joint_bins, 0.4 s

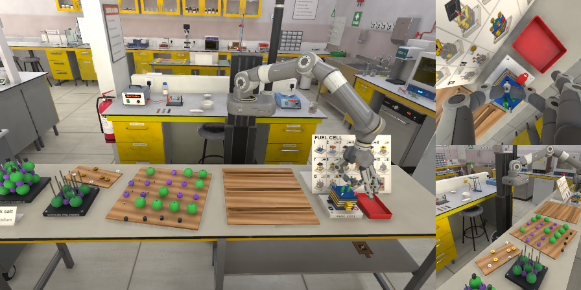R joints -50 63 -27 61 8 71 -36, 638 434 128, 3 2 -100, 76 64 4, 8, tips 0 -19 160, 30 95 176, 0 12 159, -30 102 174. Torso joints 874. Base. Camera 1493 -155 775, -87 0 -49, -2 100 3

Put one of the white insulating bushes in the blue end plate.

131 133 129 119 125 137 126 0 128 128 128 128 128 128 128 128 128 128 128 128 128 128 128 128
